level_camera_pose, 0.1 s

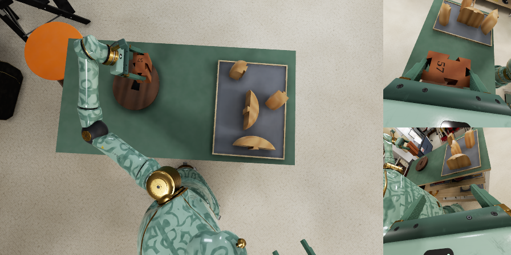R 342 884 -320, -34 52 78, 93 31 19, 110. L -184 928 341, 71 71 -1, -2 1 -100, 88. Base. Camera 1171, 1 99 11, 100 -1 0
R586721170466552578593531519110 L454732335571571499498501400088 B500500500

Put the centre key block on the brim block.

L443737334569571491486501401078
